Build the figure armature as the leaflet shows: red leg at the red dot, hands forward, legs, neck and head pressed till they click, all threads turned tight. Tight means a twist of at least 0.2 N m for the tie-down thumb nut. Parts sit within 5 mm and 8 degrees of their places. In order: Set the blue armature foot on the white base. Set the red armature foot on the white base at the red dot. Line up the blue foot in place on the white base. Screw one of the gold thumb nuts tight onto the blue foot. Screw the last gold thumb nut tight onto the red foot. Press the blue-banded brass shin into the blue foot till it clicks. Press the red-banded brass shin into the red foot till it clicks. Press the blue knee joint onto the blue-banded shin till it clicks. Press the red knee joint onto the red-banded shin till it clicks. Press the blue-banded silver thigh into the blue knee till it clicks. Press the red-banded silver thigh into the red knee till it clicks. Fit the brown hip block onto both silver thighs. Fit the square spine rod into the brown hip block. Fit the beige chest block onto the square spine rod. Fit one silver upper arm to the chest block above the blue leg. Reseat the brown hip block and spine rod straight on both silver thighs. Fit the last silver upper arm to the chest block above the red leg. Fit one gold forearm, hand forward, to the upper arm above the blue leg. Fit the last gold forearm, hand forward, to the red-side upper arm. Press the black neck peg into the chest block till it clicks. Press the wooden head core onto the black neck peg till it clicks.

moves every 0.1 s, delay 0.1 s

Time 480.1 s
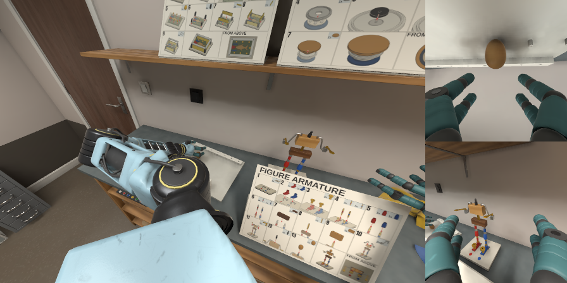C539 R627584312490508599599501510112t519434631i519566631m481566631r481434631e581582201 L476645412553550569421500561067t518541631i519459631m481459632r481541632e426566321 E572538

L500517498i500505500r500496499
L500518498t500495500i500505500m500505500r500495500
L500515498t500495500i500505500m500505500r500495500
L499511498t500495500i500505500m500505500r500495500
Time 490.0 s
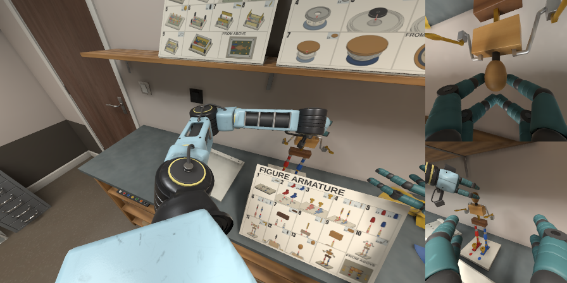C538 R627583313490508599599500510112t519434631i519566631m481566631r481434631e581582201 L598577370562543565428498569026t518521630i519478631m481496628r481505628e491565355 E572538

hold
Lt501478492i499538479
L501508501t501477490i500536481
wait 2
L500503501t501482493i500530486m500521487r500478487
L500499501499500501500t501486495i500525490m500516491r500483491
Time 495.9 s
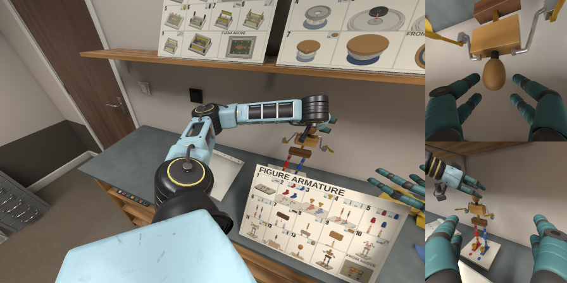C539 R626583312490508599599501510112t519434631i519566631m481566631r481434631e580582201 L599577373559553561428501570048t518532631i519468631m481468631r481531631e493564354 E572538

L498499494502499499500t500496500i500505500m500505500r500495500
L498500495t500496500i500505500m500505500r500495500
L499500496t500496500i500505500m500505500r500495500
L499499497501500500500t500496500i500505500m500506500r500495500
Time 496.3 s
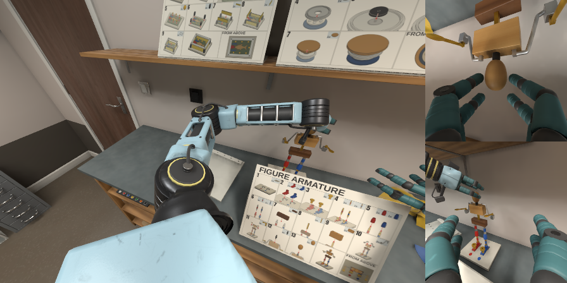C538 R626583312490508599599501510112t519434631i519566631m481566631r481434631e580582201 L599577371559551562428500569036t518526631i519474631m481474631r481526631e493565354 E572538

Lt500496500i500505500m500506500r500495500
Lt500501500i500501500m500505500r500495500
Lm500506500r500495500
L499499499m500505500r500495500
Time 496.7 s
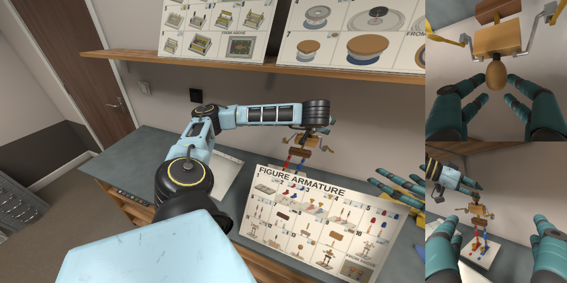C539 R626583312490508599599501510112t519434631i519566631m481566631r481434631e580582201 L599577371559551563428500569031t518524631i519477631m481481631r481520631e493565354 E572538

Lm500505500r500495500
Lm500506500r500495500
Lm500505500r500495500
Lm500506500r500495500
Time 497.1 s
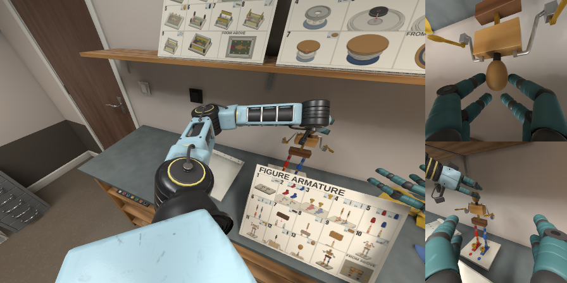C538 R626583312490508599599501510112t519434631i519566631m481566631r481434631e580582201 L599577371559551563428500569032t518525631i519477631m481486631r481515631e493565354 E572538

Lm500506500r500495500
Lm500506500r500495500
Lm500505500r500495500
Lr500495500
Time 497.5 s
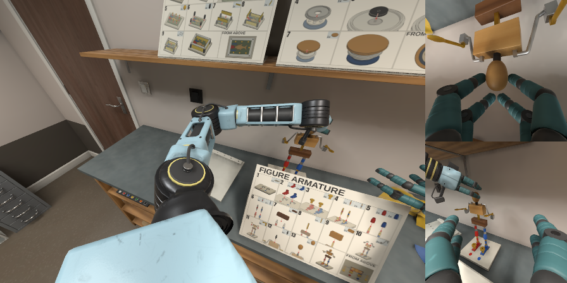C538 R626583312490508599599501510112t519434631i519566631m481566631r481434631e580582201 L599577371559551563428500569032t518526631i519477631m481493631r481509631e493565354 E572538

Lt500497500i500505499m500505498r500496499
Lt500493499i500511497m500510495r500491496
L499499499t500491498i500514496m500513493r500489494
L500499501498500501500t500493498i500512496m500511494
L501499503496501501500i500511497m500511495r500490495
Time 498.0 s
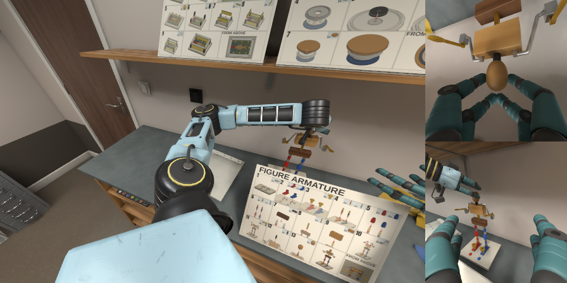C538 R626583312490508599599501510112t519434631i519566631m481566631r481434631e580582201 L599577371559551563428500569028t518524631i519479631m481495631r481507631e493565354 E572538

L502499506494501502500r500491496
L503499508493501503500i500510497m500510496
L504499510492500504500
L504499510492500504500m500509496
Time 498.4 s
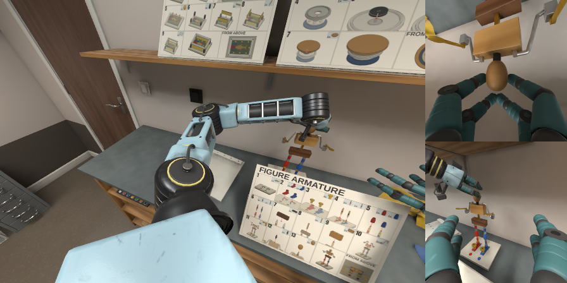C538 R626583312490508599599501510112t519434631i519566631m481566631r481434631e580582201 L600577374558557558428503570028t518523631i519479631m481495631r481507631e494564354 E572538

L503499509492500503500e509495499
L502500507494501502500t500495499
L501499505496501501500i500509498r500492497
L500499502497500501500
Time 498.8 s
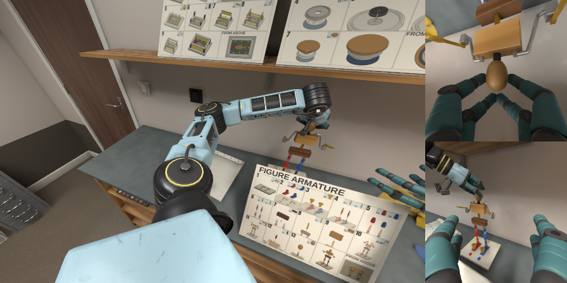C538 R626583312490508599599501510112t519434631i519566631m481566631r481434631e580582201 L601578377556564553428506569028t518524631i519479631m481495631r481507631e496563353 E572538

L500499500
hold
hold
hold
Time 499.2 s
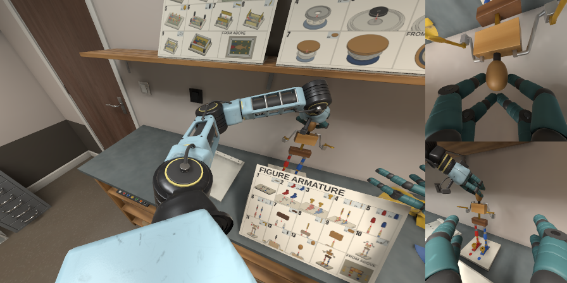C538 R626583312490508599599501510112t519434631i519566631m481566631r481434631e580582201 L601578377556565551428507569029t518524631i519479631m481495631r481507631e497563353 E572538

L499499497501500500500
L498499495502501499500m500508496r500492496
L497499493504501498500
L496499491505501498500i500508497
L496499490506501498500t500496499i500508498r500493497
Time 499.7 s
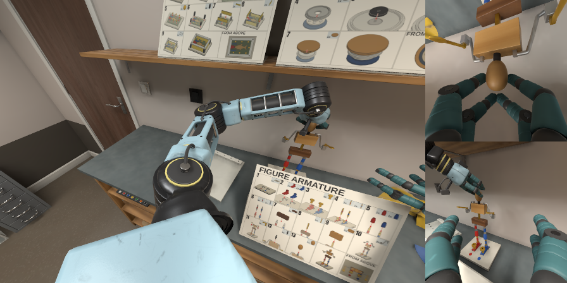C539 R626583312490508599599501510112t519434631i519566631m481566631r481434631e580582201 L601578376557563553429506570029t518524631i519479631m481495631r481507631e496563354 E572538

L496499490506500498500m500507497
L497499491505500498500
L497499492505500498500
L497499493504501498500
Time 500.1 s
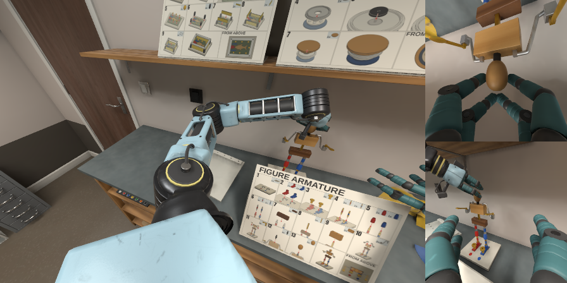C538 R626583312490508599599501510112t519434631i519566631m481566631r481434631e580582201 L600577374559558556429503570029t518524631i519479631m481495631r481507631e494563354 E572538

L498499495503501499500
L498500495502500499500
L499500496502500500500
L499499497
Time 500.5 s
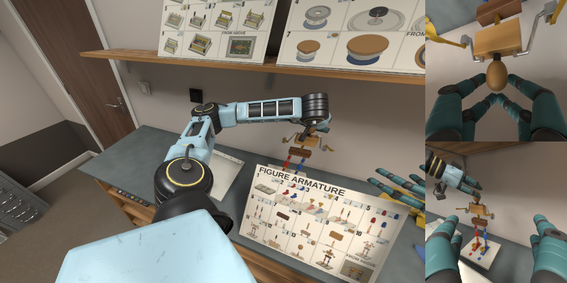C539 R626583312490508599599501510112t519434631i519566631m481566631r481434631e580582201 L599577372560555558429502571029t518524631i519479631m481495631r481507631e493564354 E572538

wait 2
Lt500497500i500506499m500505498r500495498
Lt500499499i500502499m500502499r500498499
Lt500501500i500499500m500499500r500501500
Lt500503500i500497500m500497500r500503500
Lt500505500i500495500m500495500r500505500
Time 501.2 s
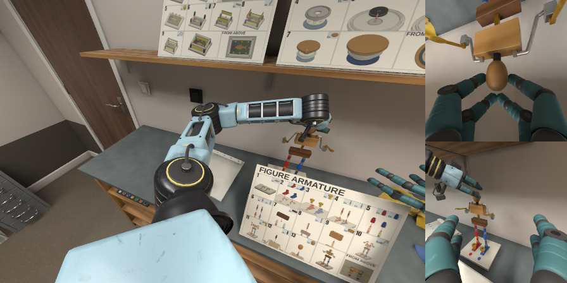C538 R626583312490508599599501510112t519434631i519566631m481566631r481434631e580582201 L599577372560555559430501571031t518525631i519478631m481494632r481508631e493564354 E572538

Lt500516500i500485500m500475500r500524500
Lt500511500i500489500m500475500
Lt500504500i500494499
Lt500496500
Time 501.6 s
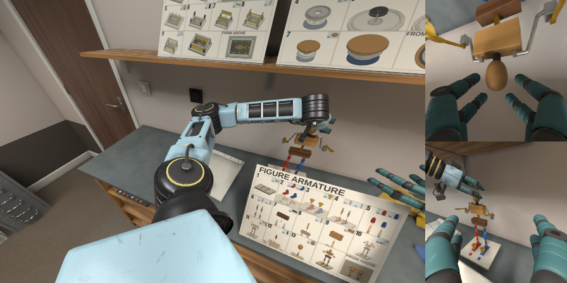C539 R626583312490508599599501510112t519434631i519566631m481566631r481434631e580582201 L599577372560555559430501571054t518537631i519467632m481474632r481527632e493564354 E572538

Lm500496499
Li500501500
hold
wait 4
L495495494t501512500i500488500m500488500r500512500
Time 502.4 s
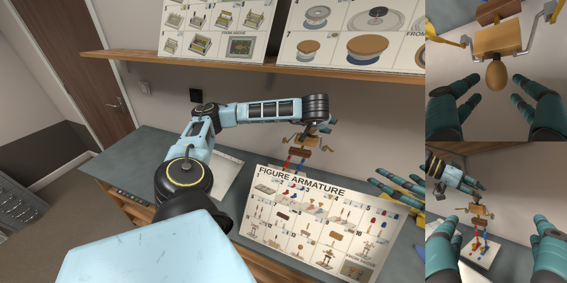C539 R626583312490508599599501510112t519434631i519566631m481566631r481434631e580582201 L599577372560555559430501571049t518533631i519468631m481468631r481533631e493564354 E572538

L490490490t501513500i500487500m500487500r500513500
L485485485
L481482484t500505500
L476482485500501500500
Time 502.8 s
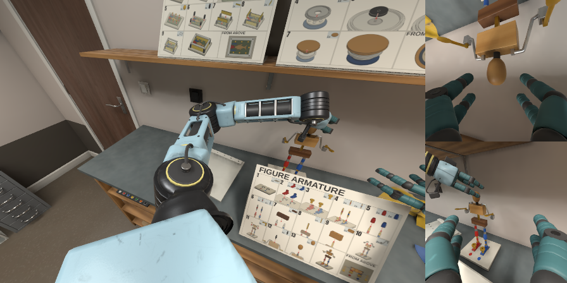C539 R626583312490508599599501510112t519434631i519566631m481566631r481434631e580582200 L596574369560555559430501571072t519545631i519456631m481456631r481544632e491563354 E572538

L470484490
L462489498500503500500
L455494506499504500500
L449499513499505500500
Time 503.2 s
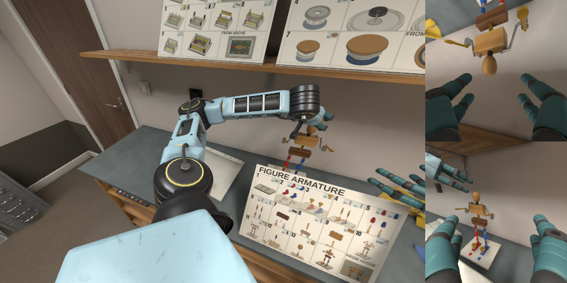C538 R626584312490508599599501510112t519434631i519566631m481566631r481434631e580582201 L586570366561555557431501573075t519546631i519455631m481455631r481545631e483561355 E572538

L445502517499506500500
L444504519500507501500
L443505519500507501500e433491471
L445504519500506500500e440494467
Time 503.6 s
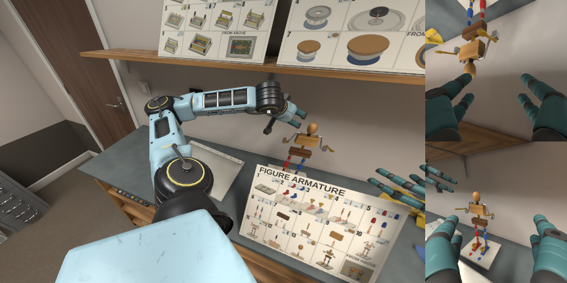C539 R626583312490508599599501510112t519434631i519566631m481566631r481434631e580582201 L568571372565555553437501577075t519546631i519455631m481455631r481545631e460556350 E572538

L448504518500506500500
L458503514500505500500
L469502510
L482501505
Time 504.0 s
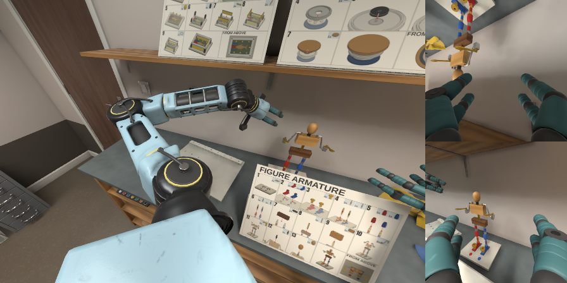C538 R627583312490508599599501510112t519434631i519566631m481566631r481434631e581582201 L552572378569554548442501582075t519546631i519455631m481455631r481545631e441554338 E572538

L492500502
L497499500500500500500
hold
hold
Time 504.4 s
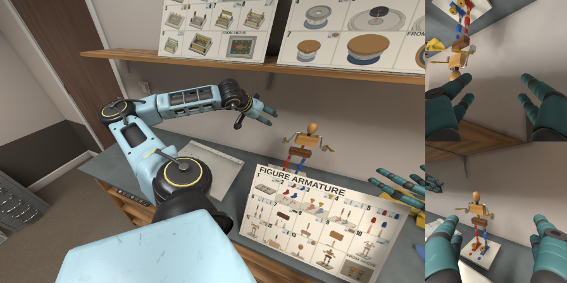C538 R627583312490508599599501510112t519434631i519566631m481566631r481434631e580582201 L549572379569555548443501582075t519546631i519455631m481455631r481545631e437554335 E572538

hold
hold
hold
hold
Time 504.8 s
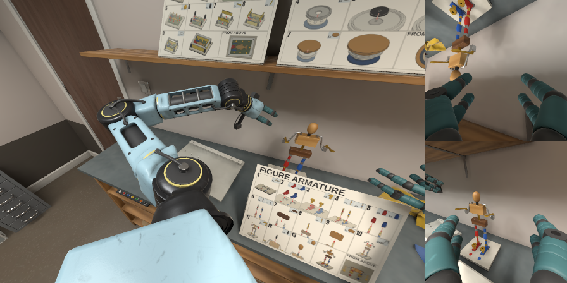C538 R627583312490508599599501510112t519434631i519566631m481566631r481434631e581582201 L549572379569555548443501582075t519546631i519455631m481455631r481545631e437554335 E572538

hold
hold
hold
hold
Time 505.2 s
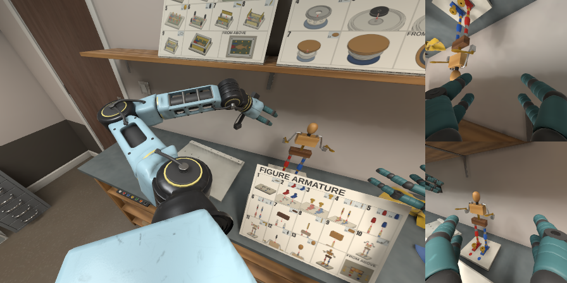C538 R627583312490508599599501510112t519434631i519566631m481566631r481434631e581582201 L549572379569555548443501582075t519546631i519455631m481455631r481545631e437554335 E572538

done
